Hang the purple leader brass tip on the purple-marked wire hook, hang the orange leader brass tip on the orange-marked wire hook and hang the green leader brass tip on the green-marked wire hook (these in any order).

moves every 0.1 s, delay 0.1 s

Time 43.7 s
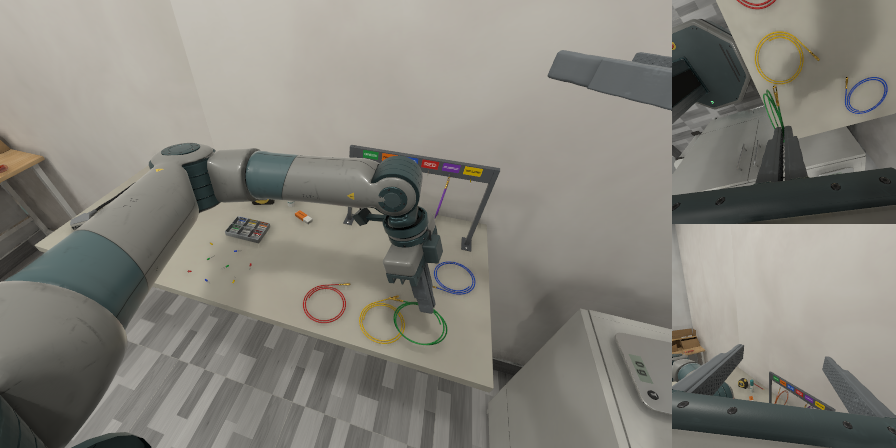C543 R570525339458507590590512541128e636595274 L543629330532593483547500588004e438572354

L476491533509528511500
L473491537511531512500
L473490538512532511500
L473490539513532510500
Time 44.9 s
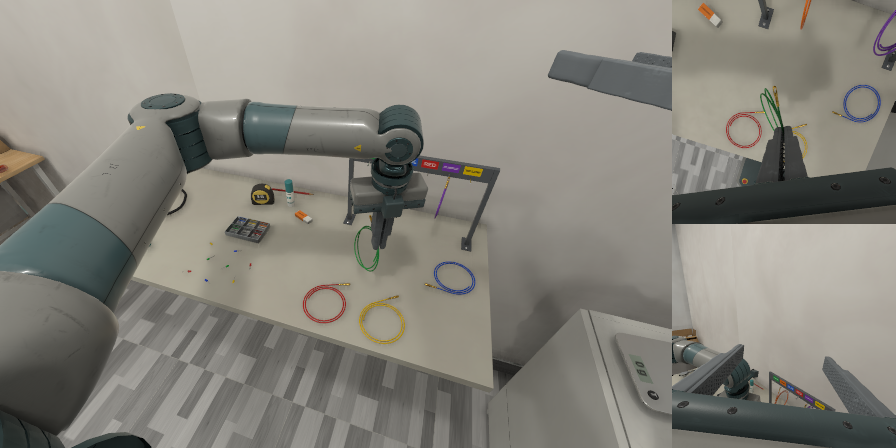C542 R568525337459507591591512540128e634595271 L519621365499599514600500506003e433552355

L480489541517532498500e461494495
L480489540516532496500e456498493
L481487540515532495500e451500490
L482488539515532494500e448503488
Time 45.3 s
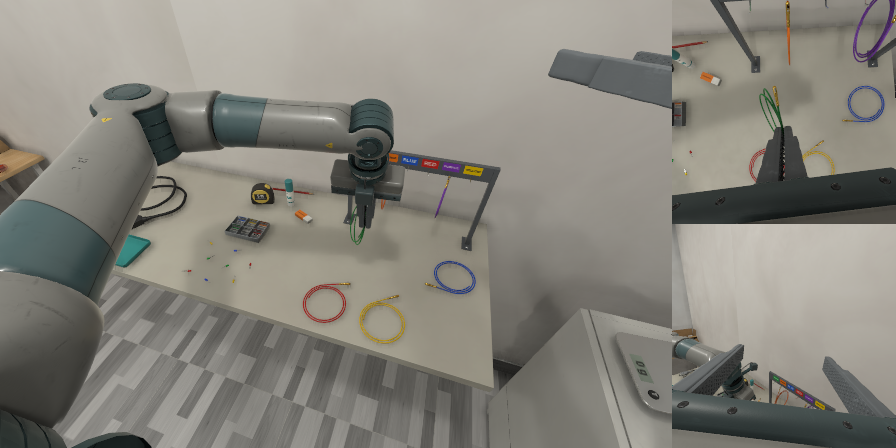C543 R571524340457507590590512542128e637594275 L515617380508595530596500472003e422549354

L482488538515532492500e446506485
L484487538514532491500
L486489536512529491500
L489492535511526492500
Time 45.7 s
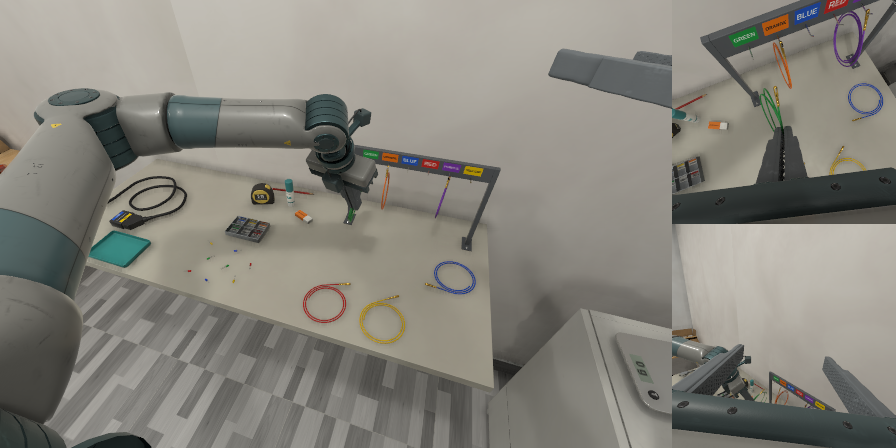C543 R569525341459507591591512540128e634595275 L509615393525590536582500443003e408551355

L495496533508518494500
L500501529505511496500
L504503523
L505503517
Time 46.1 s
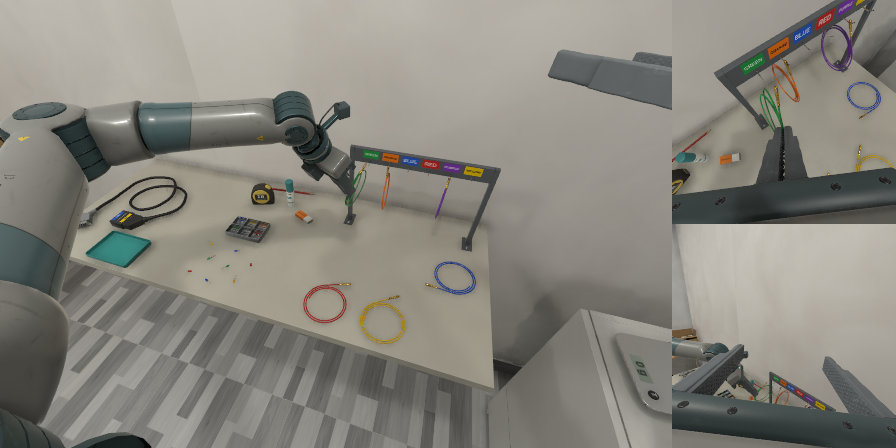C543 R570525342457507590590511542128e637595278 L507614405540584537568500427003e401555349

L503502510
hold
hold
hold
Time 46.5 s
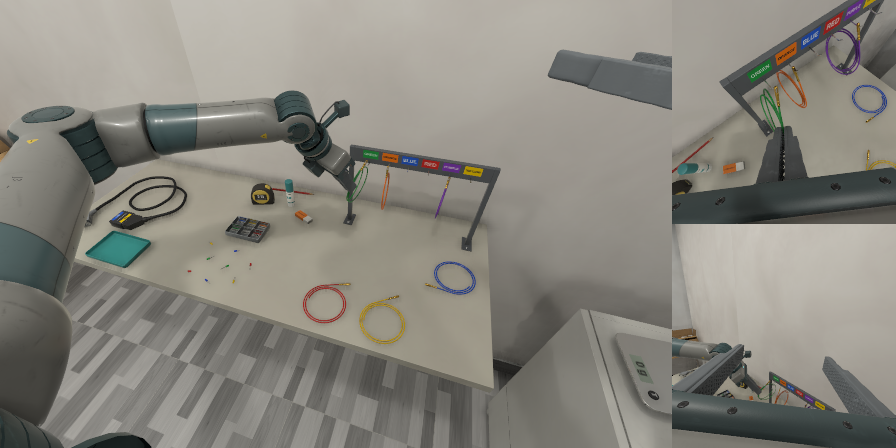C543 R569525341459507591591512540128e634595275 L508615409542583537566500425003e401555352

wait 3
L501499498
hold
hold
L501499499
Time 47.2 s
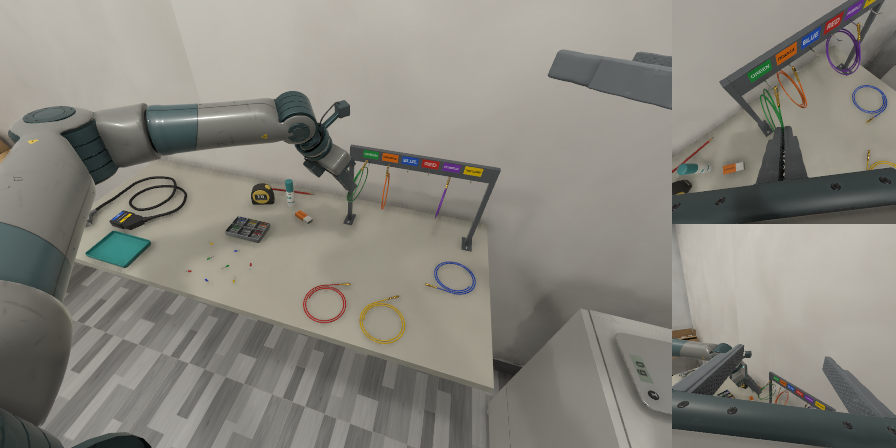C543 R569525341459507591591511540128e634595275 L509615409542583537566500425003e401556352

hold
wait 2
L500501501
L501504503
L502507505
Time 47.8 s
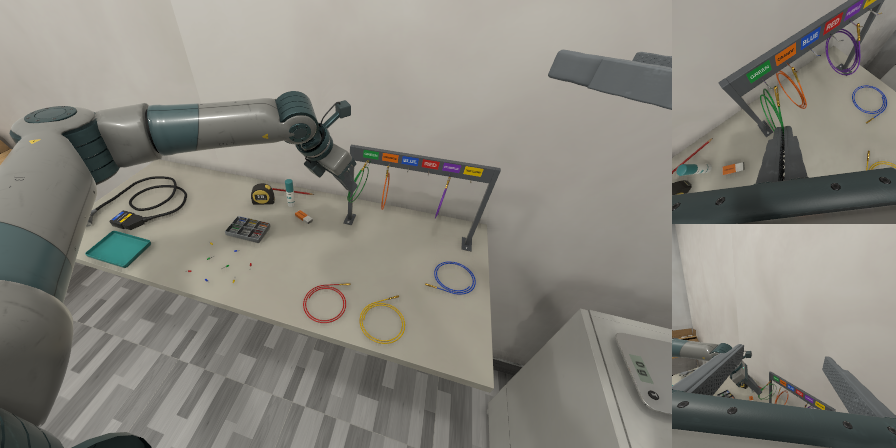C543 R569525341459507591591511540128e634595275 L509615409542583537566500425003e402556352

L502508506
L502507506
L502506505
L502504505
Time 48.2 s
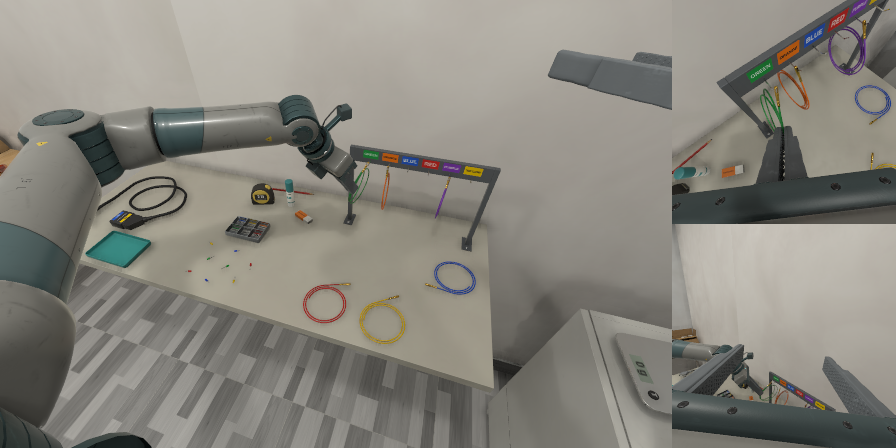C543 R569525341459507591591512540128e634595275 L510618411542583536566500425003e403557353

L502504505
L502504505
L502504505
L502503505
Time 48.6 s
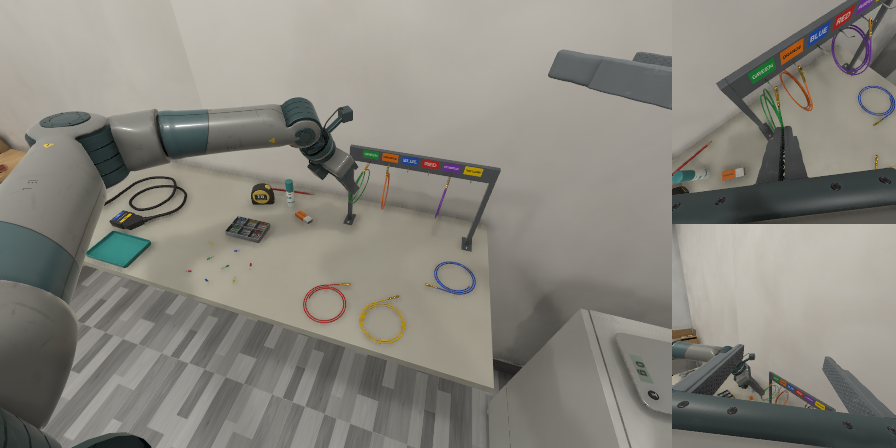C543 R569525341459507591591511540128e634595275 L510619413542583537566500425003e404558353

L502501504
L501500502
L500499501
hold
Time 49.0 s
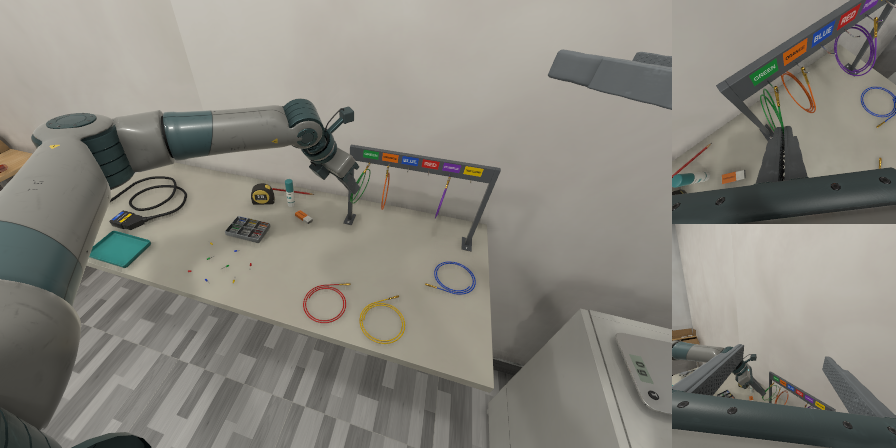C543 R569525341459507591591511540128e634595275 L511620414542583537566500425003e406559354

hold
hold
hold
hold
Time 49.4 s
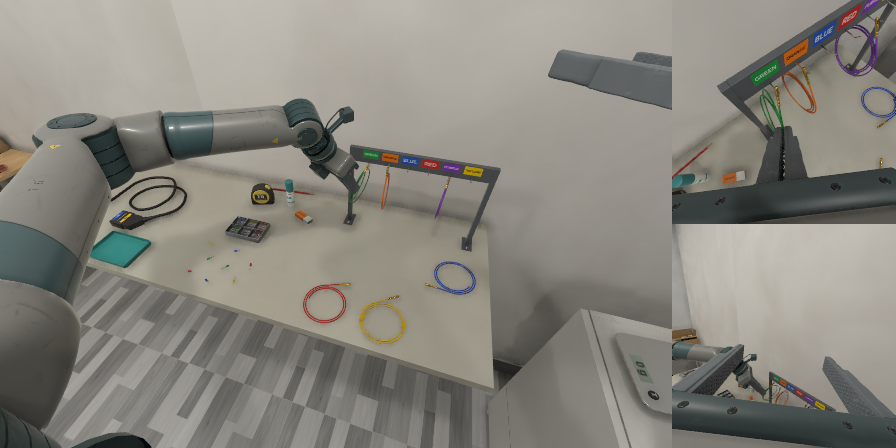C543 R569525341459507591591511540128e634595275 L511621415542583537566500425003e406559354

hold
hold
L499498499500500500517
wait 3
L499498498
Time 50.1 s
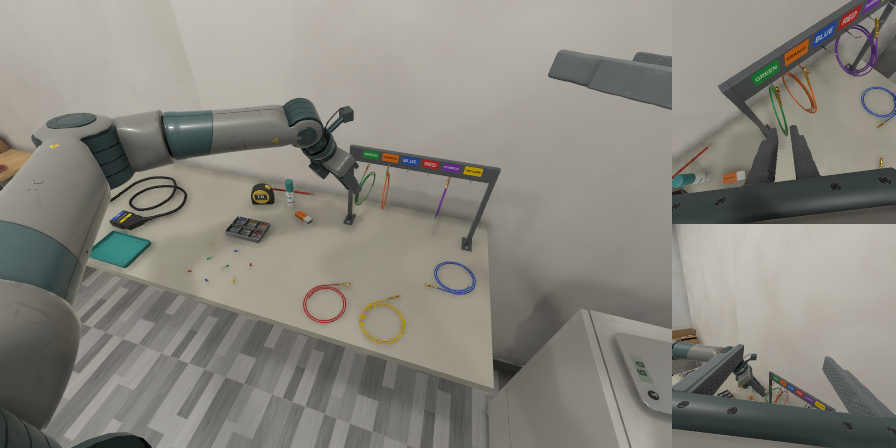C543 R569525341459507591591511540128e634595275 L511620415542583537566500425020e406559354

L498497496
L494492490500500500508
L490485483e486490495
L485478474
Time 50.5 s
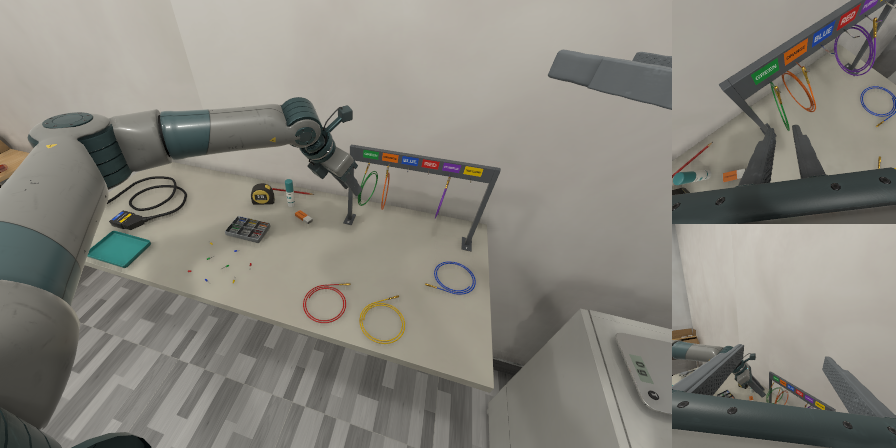C543 R569525341459507591591512540128e634595275 L509619413542583537566500425028e403558353

L480472468
L477468463
L475466461
L476466462
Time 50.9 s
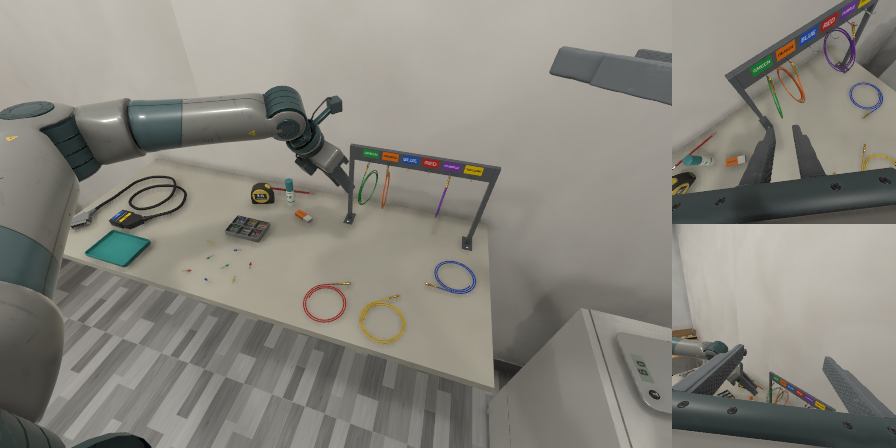C543 R569524341459507591591511540128e634594275 L504610404542583537566500425028e397553350

L478469465
L483476472
L489485482
hold
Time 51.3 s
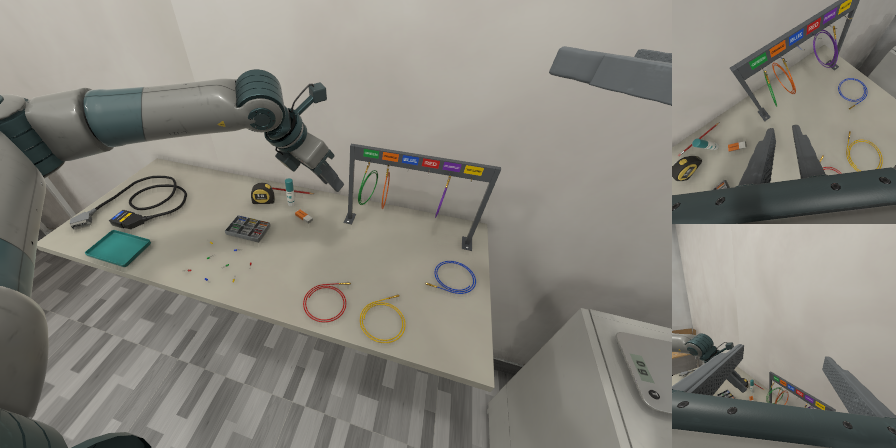C543 R570524342457507590590511542128e637594278 L497601393541583538567500426028e388549342

hold
hold
hold
hold
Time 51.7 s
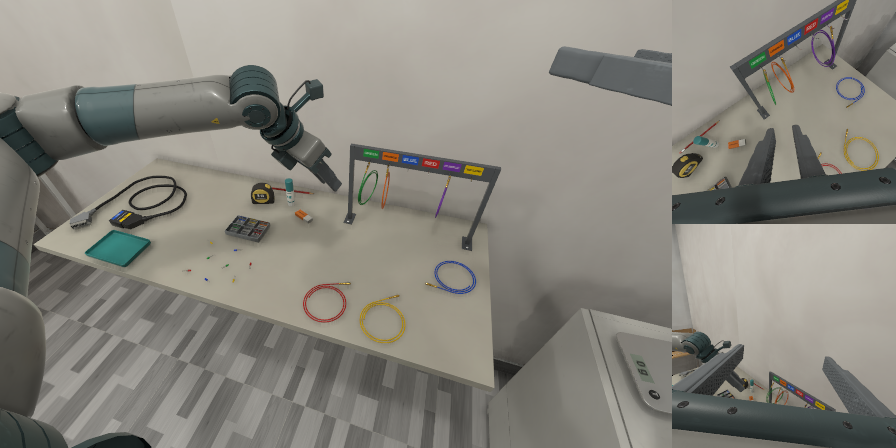C543 R570524342457507590590512542128e637594278 L496600393541583537567500426028e388549342

hold
hold
hold
hold
